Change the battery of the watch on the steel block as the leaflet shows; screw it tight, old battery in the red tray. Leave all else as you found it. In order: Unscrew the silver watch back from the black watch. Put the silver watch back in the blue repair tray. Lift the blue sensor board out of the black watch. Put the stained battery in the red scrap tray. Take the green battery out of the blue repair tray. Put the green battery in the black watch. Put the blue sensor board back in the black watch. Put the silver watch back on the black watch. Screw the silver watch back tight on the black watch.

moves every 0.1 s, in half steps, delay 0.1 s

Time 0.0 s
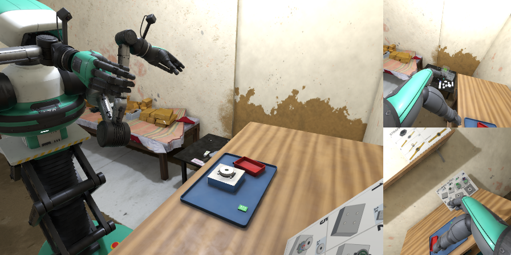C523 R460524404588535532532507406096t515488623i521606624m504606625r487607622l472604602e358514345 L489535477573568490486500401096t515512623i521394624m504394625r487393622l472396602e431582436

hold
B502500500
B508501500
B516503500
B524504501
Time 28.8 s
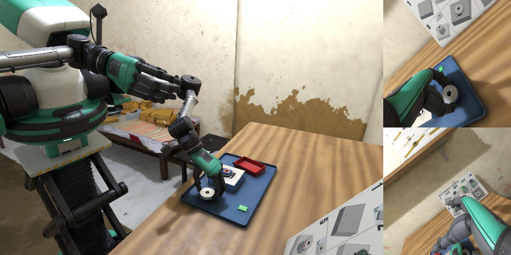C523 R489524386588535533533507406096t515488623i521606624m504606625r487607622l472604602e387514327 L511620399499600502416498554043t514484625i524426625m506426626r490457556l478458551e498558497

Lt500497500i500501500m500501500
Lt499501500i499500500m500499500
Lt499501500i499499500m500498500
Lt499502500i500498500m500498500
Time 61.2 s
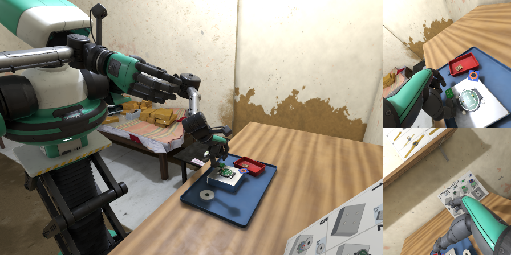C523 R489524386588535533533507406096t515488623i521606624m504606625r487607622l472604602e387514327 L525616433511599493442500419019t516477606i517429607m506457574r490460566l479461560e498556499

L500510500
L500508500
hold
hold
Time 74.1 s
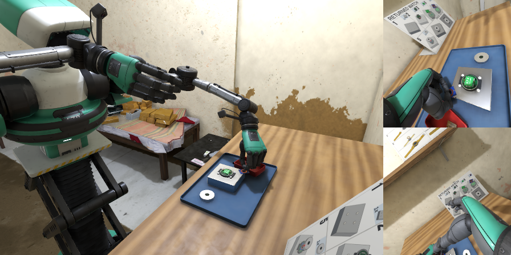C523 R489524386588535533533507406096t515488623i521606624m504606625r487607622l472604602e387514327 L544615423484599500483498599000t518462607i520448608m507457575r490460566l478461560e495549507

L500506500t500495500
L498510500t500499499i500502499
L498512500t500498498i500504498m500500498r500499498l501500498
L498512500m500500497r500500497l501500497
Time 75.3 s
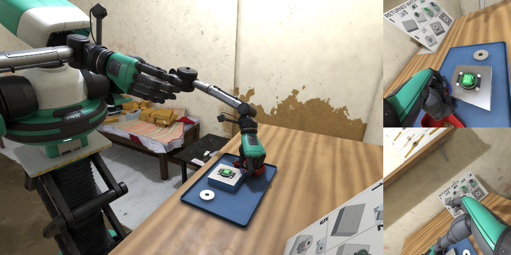C523 R489524386588535533533507406096t515488623i521606624m504606625r487607622l472604602e387514327 L544619423485599500484498599015t517474607i517431608m507457573r490460565l478461559e495550507

Lt500503500i500498500
Lt500500499i500501500
Li500502500
L500496500
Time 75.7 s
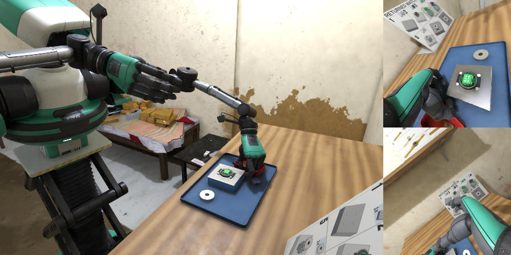C523 R489524386588535533533507406096t515488623i521606624m504606625r487607622l472604602e387514327 L544619423485599499483498599022t517479606i517427608m506457574r490460566l478461559e495550507

L500492500
L500490500
L500488500
L500486500
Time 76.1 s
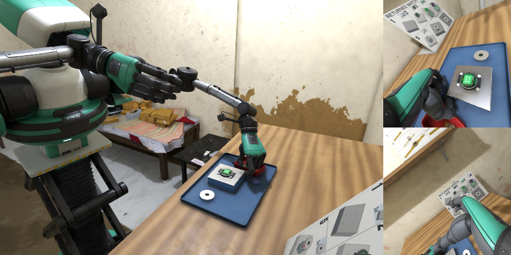C523 R489524386588535533533507406096t515488623i521606624m504606625r487607622l472604602e387514327 L544618423485599499483498599021t517478606i517428608m506457574r490460566l478461559e495550507

L500488500
hold
hold
L498500500
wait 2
L500500500
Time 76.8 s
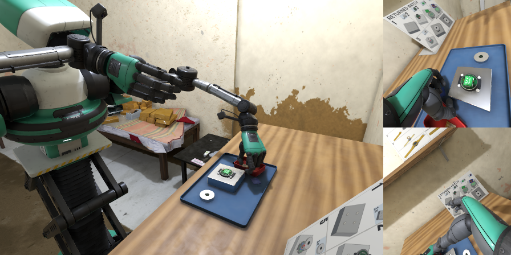C523 R489524386588535533533507406096t515488623i521606624m504606625r487607622l472604602e387514327 L544616423485599499483498599021t517478606i517428608m506457574r490460566l478461559e495549507

hold
L500500500
L502492500
L508480502
L518462502
L524446505
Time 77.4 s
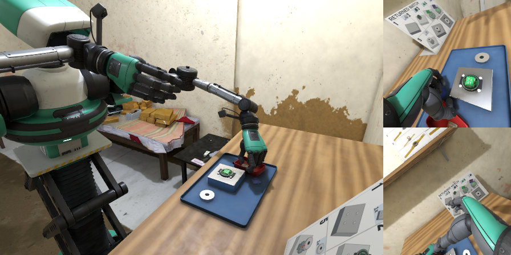C523 R489524386588535533533507406096t515488623i521606624m504606625r487607622l472604602e387514327 L546612423485599499483498599021t517478606i517428608m506457574r490460566l478461559e495549507

L526442505
L520452503
L512470502
L506484500
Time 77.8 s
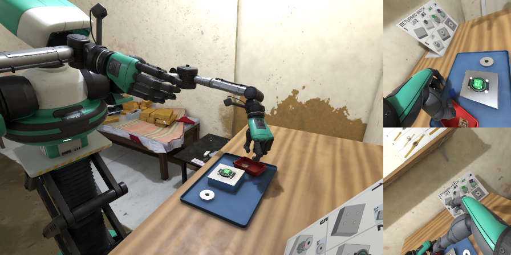C523 R489524386588535533533507406096t515488623i521606624m504606625r487607622l472604602e387514327 L550603424485599499483498599021t517478606i517428608m506457574r490460566l478461559e496548506

hold
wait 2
Lt504498501i500497502m500500501
Lt525485504i499482508m500501515r500501505l501500501
Lt544466497i501454505m498471545r498491535l500501513
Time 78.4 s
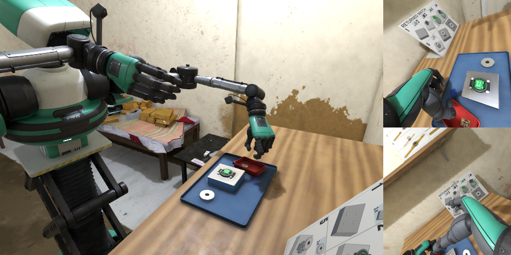C523 R489524386588535533533507406096t515488623i521606624m504606625r487607622l472604602e387514327 L550602424485599500483498599021t518478606i517427608m506457574r490460566l478461559e496548506

Lt544448482i505444493m498419543r494448553l492479540
Lt522441469i510453482m499399512r493404529l482436537
Lt495450469i509475484m501427485r495414498l479424512
Lr499454482l488441484
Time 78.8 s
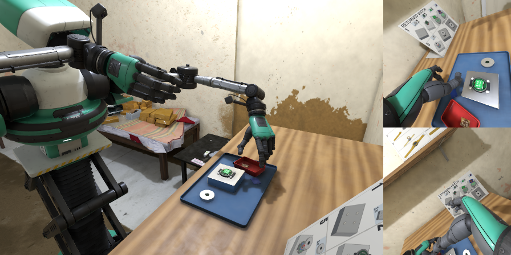C523 R489524386588535533533507406096t515488623i521606624m504606625r487607622l472604602e387514327 L550602424485599500483498599037t571416586i523362602m504367618r483386619l466419606e496548506

Lt493491494i501501501m500494495l497476485
Lt497506505i494523519m499520511r500506504l500494495
Lt494521512i491554530m499567515r502543516l503520513
Lt483534512i492580522m501595482r505585497l512561511
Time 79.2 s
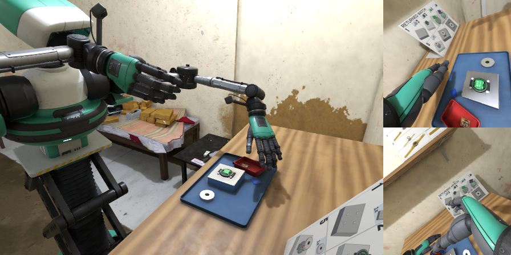C523 R489524386588535533533507406096t515488623i521606624m504606625r487607622l472604602e387514327 L550602424485599500483498599018t558402579i522372612m504367618r483368609l459381589e496548506

Lt472542503i497565508m503574456r506582460l517576480
Lt472536495i501535498m502532458r504547451l513553458
Lt481521495i500510498r502512470
Lt492509497i500504499m500502493
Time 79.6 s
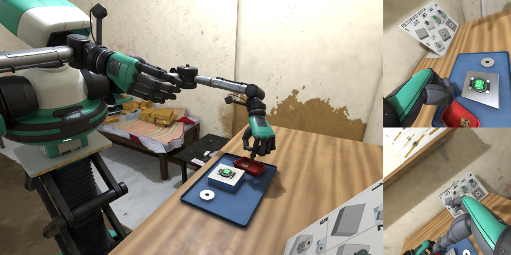C523 R489524386588535533533507406096t515488623i521606624m504606625r487607622l472604602e387514327 L550602424485599500483498599000t529449585i517447626m506456580r490459574l476461568e496548506

Lt497502497i500504499m500501495r500500494l501500496
L500506498500502498500t498502498m500500497
L504518492500504494500i500503499
L508538484502508488500t499501499l500500499
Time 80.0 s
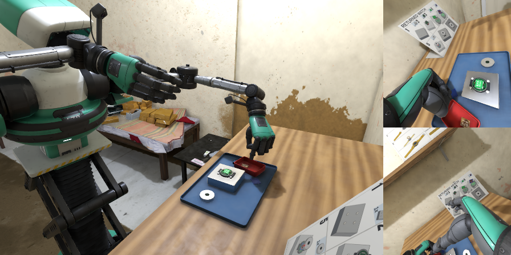C523 R489524386588535533533507406096t515488623i521606624m504606625r487607622l472604602e387514327 L551603424486599500484498599000t523455582i517450625m506457574r490460567l478461560e497548505

L513558476502512482500t499501499
L513564474502514482500i500501500
L511558480500512486500
L506542490500506492500
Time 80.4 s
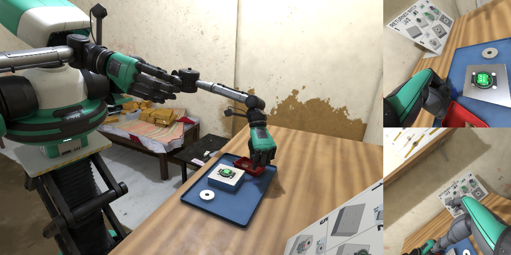C523 R489524386588535533532507406096t515488623i521606624m504606625r487607622l472604602e387514327 L554614419496600502492498600000t522456581i517452625m506456574r490460566l478461560e498552500

L502526496500502496500
L500510498
hold
hold
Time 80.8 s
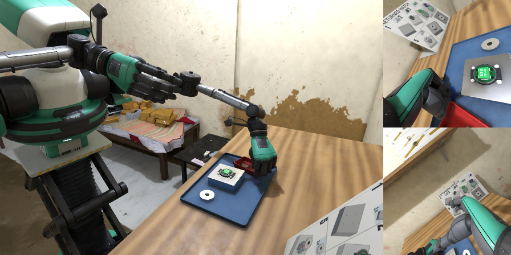C523 R489524386588535533533507406096t515488623i521606624m504606625r487607622l472604602e387514327 L554619418499600502494498600000t521456581i517453624m506456574r490460566l478461560e498554499

hold
L500502502
L500504500e502494498
L500506500
L500504500
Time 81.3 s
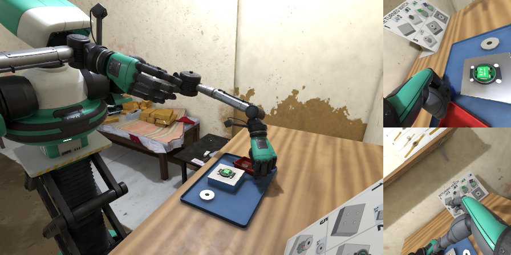C523 R489524386588535533533507406096t515488623i521606624m504606625r487607622l472604602e387514327 L554620418499600502494498600000t521456581i517453624m506456574r490460566l478461560e499553499

L500506502
L500506500
L500506500
L500500500
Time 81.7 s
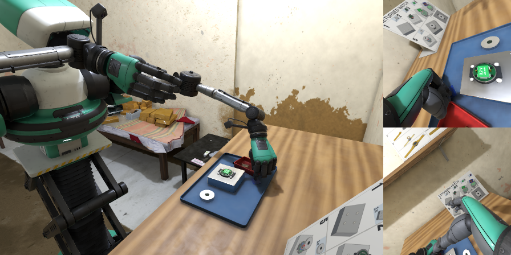C523 R488524386588535533533507406096t515488623i521606624m504606625r487607622l472604602e387514327 L554621418499600502494498600000t521456581i517454624m506456574r490460566l478461560e499553499

Li500498501
hold
Li500497501
Li499497501
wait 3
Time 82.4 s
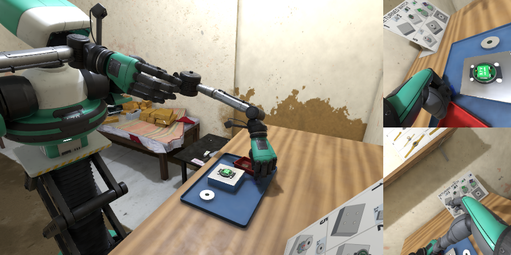C523 R489524386588535533533507406096t515488623i521606624m504606625r487607622l472604602e387514327 L554621418499600502494498600000t521456581i517452625m506456574r490460566l478461560e499553499

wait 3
L498502498
L494504496
L490504490
L486506486
L483506480
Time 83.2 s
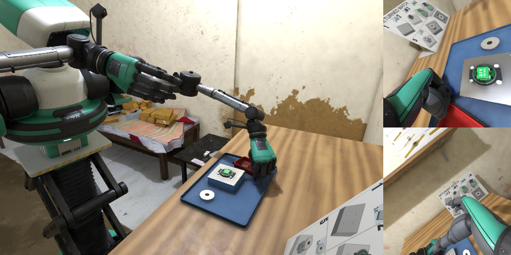C523 R488524386588535533533507406096t515488623i521606624m504606625r487607622l472604602e387514327 L553621417499600502494498600000t521456581i517453624m506456574r490460566l478461560e499553499

L481508477
L483508478
L483508478
L481510475i499494502
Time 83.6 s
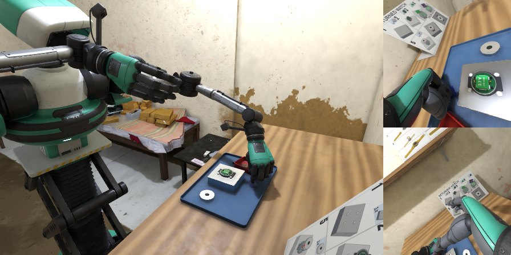C523 R488524386588535533533507406096t515488623i521606624m504606625r487607622l472604602e387514327 L550621414499600502494498600000t521456581i518455624m506456574r490460566l478461560e499554498

L481510475
L479510475i499492502
L479510475i498492503
L481512477
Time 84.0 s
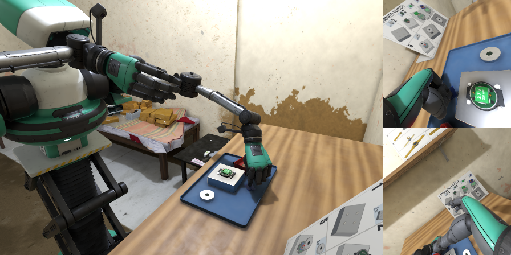C523 R488524386588535533533507406096t515488623i521606624m504606625r487607622l472604602e387514327 L546621408499600502494498600000t521456581i518455623m506456574r490460566l478461560e499554497

L481512477i498492503
L481512477i498490503
L481512475
L481510475
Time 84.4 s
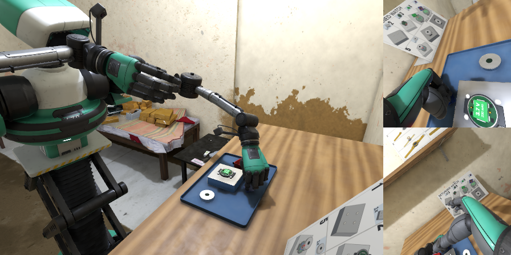C523 R488524386588534533533507406096t515488623i521606624m504606625r487607622l472604602e387514327 L543621404499600502494498600000t521456581i517453624m506456575r490460566l478461560e500555495

L481508477
L479510477
L481510477
L479512475
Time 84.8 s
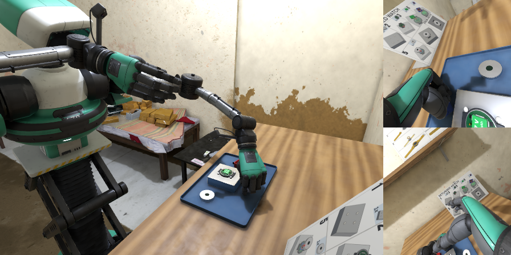C523 R488524386588535533533507406096t515488623i521606624m504606625r487607622l472604602e387514327 L540622399499600502494498600000t521456581i517452624m506456574r490460566l478461560e500555493

L479512475500502500500
L479512475
L481512477i498491502
L479512477
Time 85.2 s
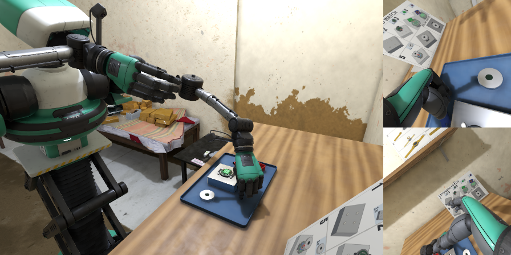C523 R488524386588535533533507406096t515488623i521606624m504606625r487607622l472604602e387514327 L536622395500600501494499600000t521456581i517454624m506456574r490460566l478461560e501556491

L479512475
L479512475i498490503
L481512477
L485512482i498489503
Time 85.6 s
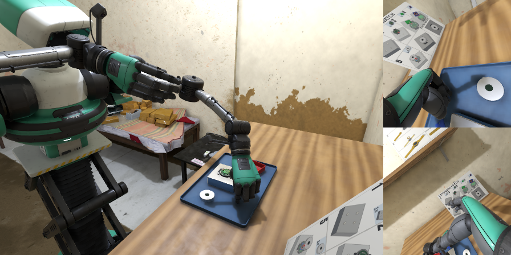C523 R488524386588535533533507406096t515488623i521606624m504606625r487607622l472604602e387514327 L533622390500600501494499600000t521456581i518454624m506456575r490460566l478461560e501557489

L488512488
L492512494i498488503
hold
L496512498
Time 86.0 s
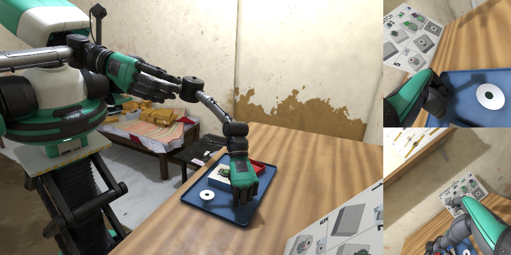C523 R488524386588535533533507406096t515488623i521606624m504606625r487607622l472604602e387514327 L531622388500600501494499600000t521456581i517453624m506456574r490460566l478461560e501557488

Li498488503
hold
L496510498
L498508498
L500502502
L504496506498502500500
L515490520490508500500
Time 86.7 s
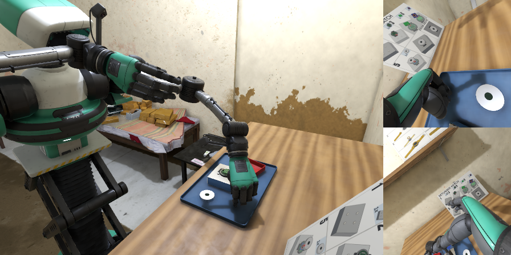C523 R488524386588535533533507406096t515488623i521606624m504606625r487607622l472604602e387514327 L531621388499600501495499600000t521456581i517448626m506456575r490460566l478461560e501557488

L527486537482514501500i499494501
L542488557476520503500i501504499
L552496571470524503500i501507498
L552502569468524503500i501506498
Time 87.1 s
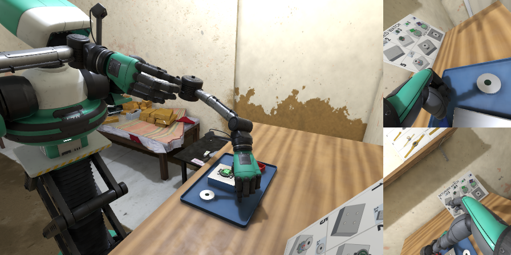C523 R488524386588535533533507406096t515488623i521606624m504606625r487607622l472604602e387514327 L537619396497599488506512599000t521456581i517448626m506456575r490460566l478461559e499558496

L546508559472522503500
L531510539482516501500
L515510520490510502500i500498501
L506504508i500498501
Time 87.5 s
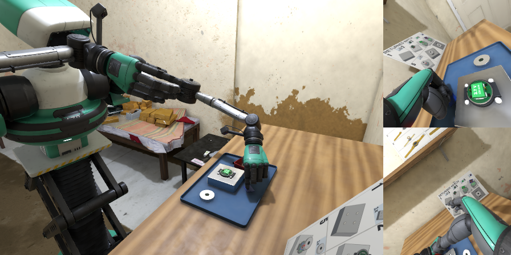C523 R489524386588535533533507406096t515488623i521606624m504606625r487607622l472604602e387514327 L544620406493596473518528594000t521456581i518454624m506456575r490460566l478461559e497561497

hold
hold
hold
hold
L500498500
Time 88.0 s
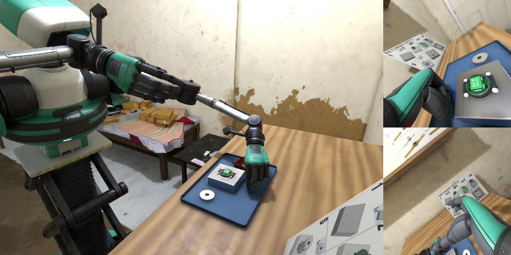C523 R489524386588535533533507406096t515488623i521606624m504606625r487607622l472604602e387514327 L545621407492595471519530594000t521456581i518452625m506456575r490460566l478461559e497562496

L502498502
L502502502
L500504500
L500506500
L500506500
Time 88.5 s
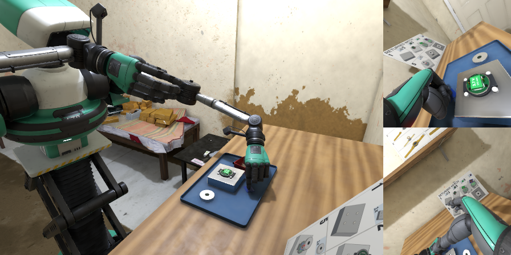C523 R489524386588535533533507406096t515488623i521606624m504606625r487607622l472604602e387514327 L546621407492595471519530594000t521456581i518452625m506456575r490460566l478461559e497562496

L500500500
Li499500500
hold
hold
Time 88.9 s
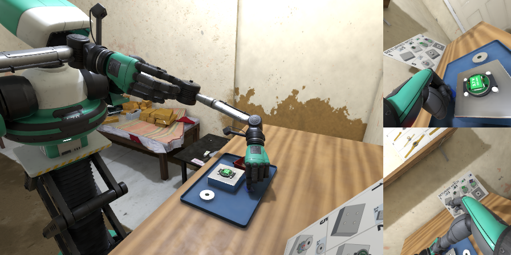C523 R489524386588535533533507406096t515488623i521606624m504606625r487607622l472604602e387514327 L546621407492595471519530594000t521456581i517452625m506456575r490460566l478461559e497562496

hold
hold
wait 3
L498500500500500498500
hold
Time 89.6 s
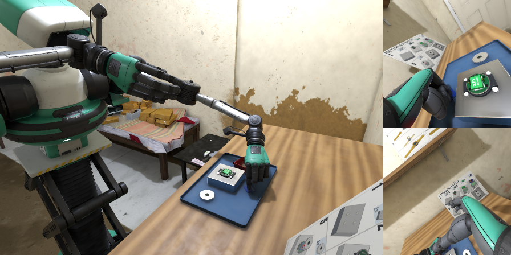C523 R489524386588535533533507406096t515488623i521606624m504606625r487607622l472604602e387514327 L546621407492595471519530594000t521456581i517452625m506456575r490460566l478461559e497562496

L498502498
L496502494
L492502488
L490502484i500499500
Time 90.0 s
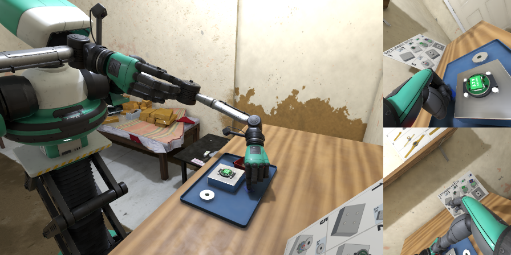C523 R489524386588535533533507406096t515488623i521606624m504606625r487607622l472604602e387514327 L545621406493596471519530594000t521456581i517453624m506456575r490460566l478461559e497562496

L491500482
L490500484498500500500
L490500484
L490500484
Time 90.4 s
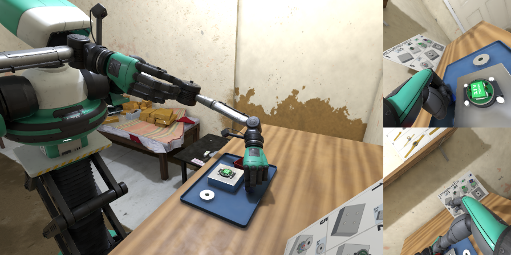C523 R489524386588535533533507406096t515488623i521606624m504606625r487607622l472604602e387514327 L543622403493595471519530593000t521456581i518455624m506456575r490460566l478461559e497563495

L491500482
L490500484
L490498484i500498501
L492498488
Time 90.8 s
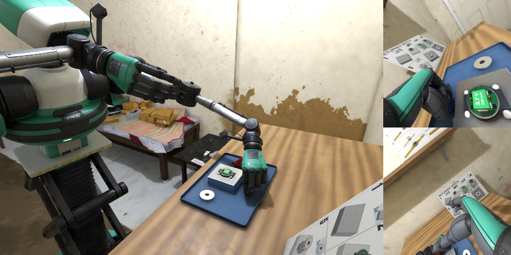C523 R489524386588535533533507406096t515488623i521606624m504606625r487607622l472604602e387514327 L541622400493595471519530593000t521456581i518455624m506456575r490460566l478461559e497564494

hold
L498500498
hold
hold
hold
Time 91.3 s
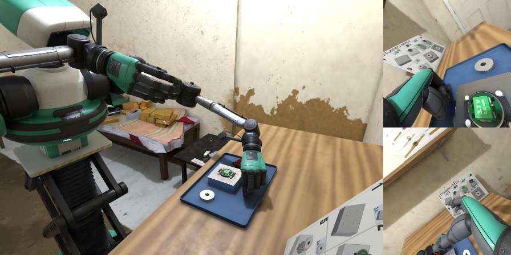C523 R489524386588535533533507406096t515488623i521606624m504606625r487607622l472604602e387514327 L540622398493595471519530593000t521456581i518453624m506456575r490460566l478461559e498564494

L500500504500508500500
L500500508500518500500
L500500510498530500500
L500502512498538500500
L504500512498532500500
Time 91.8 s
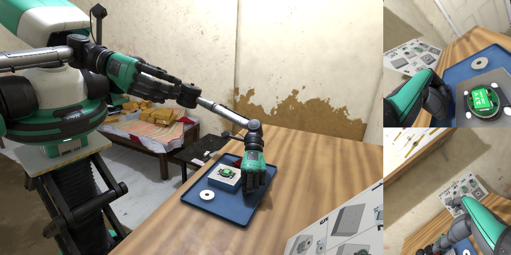C523 R489524386588535533532507406096t515488623i521606624m504606625r487607622l472604602e387514327 L540622400488595471533531589000t521456581i518453624m506456575r490460566l478461559e499566488

L506500508500520502500
L508500504
L506500502
L508500500
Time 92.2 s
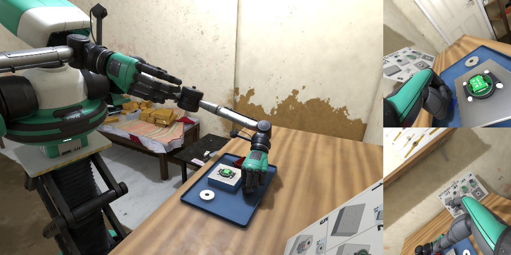C523 R489524386588535533532507406096t515488623i521606624m504606625r487607622l472604602e387514327 L541622401484595472544532584000t521456581i518452625m506456575r490460566l478461559e499566483

L510500498i499500500
L510500496
L510500496
L508500498
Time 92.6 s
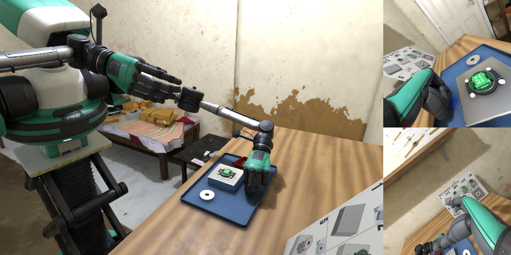C523 R489524386588535533533507406096t515488623i521606624m504606625r487607622l472604602e387514327 L543622401484595472544532584000t521456581i517452624m506456575r490460566l478461559e500566480

L508500500
L510498500
L510498500
L506494498
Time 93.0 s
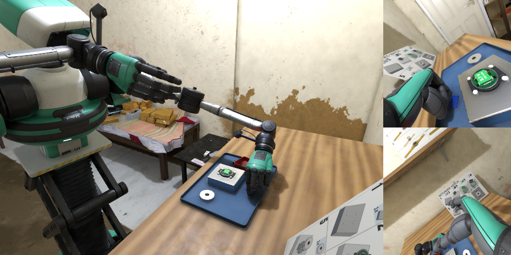C523 R489524386588535533533507406096t515488623i521606624m504606625r487607622l472604602e387514327 L545622401484595473544532584000t521456581i517452625m506456575r490460566l478461559e500566478

L500490498504500498500
L496474502512498496500
L496462508520496495500e507468526
L496450510526494495500e509460526
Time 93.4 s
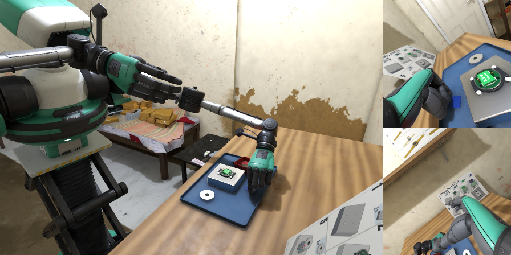C523 R489524386588535533533507406096t515488623i521606624m504606625r487607622l472604602e387514327 L545619401486596478543527586000t521456581i517452625m506456575r490460566l478461559e501563480

L496450512528494495500e509460518
L496458510524494497500
L498468506518496497500
L498482504512498498500
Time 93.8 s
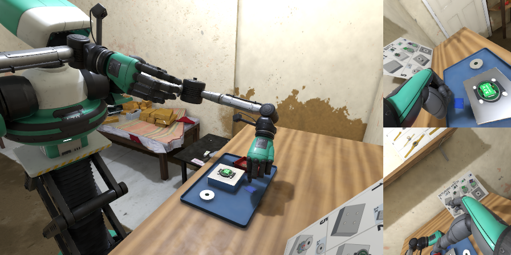C523 R489524386588535533533507406096t515488623i521606624m504606625r487607622l472604602e387514327 L545610404490599495540509591000t521456581i517452625m506456575r490460566l478461559e503556483

hold
hold
hold
Lt500499502i500497501
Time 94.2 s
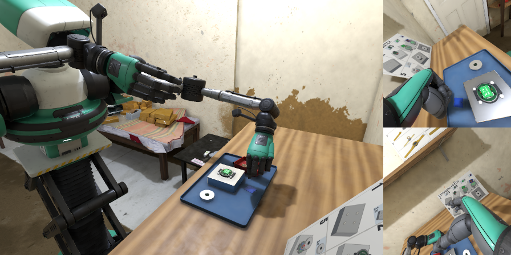C523 R489524386588535533533507406096t515488623i521606624m504606625r487607622l472604602e387514327 L545608404490600498540505592000t521456581i517452625m506456575r490460566l478461559e503555483

Lt499502517i498483504
Lt496519538i497463504
Lt495542539i499457500l501500500
Lt495551522i500461495
Lt498535505
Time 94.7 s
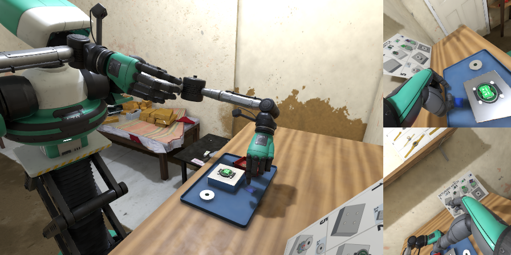C523 R489524386588535533533507406096t515488623i521606624m504606625r487607622l472604602e387514327 L545608404490600498540505592036t517484623i515411628m506456575r490460566l478461559e503556483

Lt499517499
Lt500507499
hold
hold
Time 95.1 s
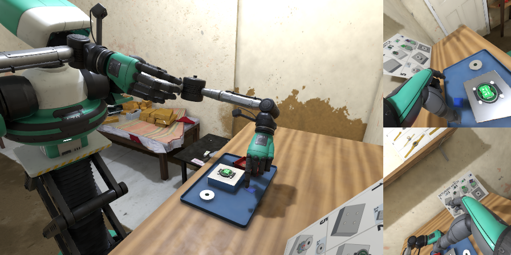C523 R489524386588535533533507406096t515488623i521606624m504606625r487607622l472604602e387514327 L545608404490600498540506592070t515511623i515395624m506456575r490460566l478461560e503556483

Li500502501
L500500500500502500500t500495501i500512502
L500500500500506498500t500489501i500518498
L500502500498510498500t500488501i500514496
L500502500498516496500t500489499i500510489
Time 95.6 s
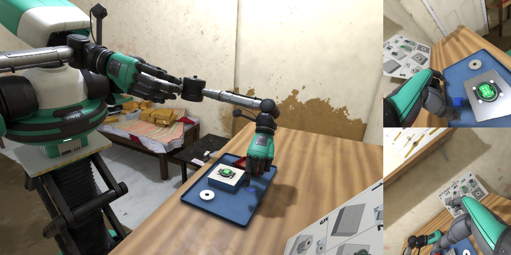C523 R489524386588535533533507406096t515488623i521606624m504606625r487607622l472604602e387514327 L545609404491600498543506590052t516502625i515413622m506456575r490460566l478461560e503556482

L500504502500518496500t500490493i501510485
L502502502500518494500t500488485i501510488
L502504502500518494500t500490484i501508494
L502502500500520496500t500490489i500503499
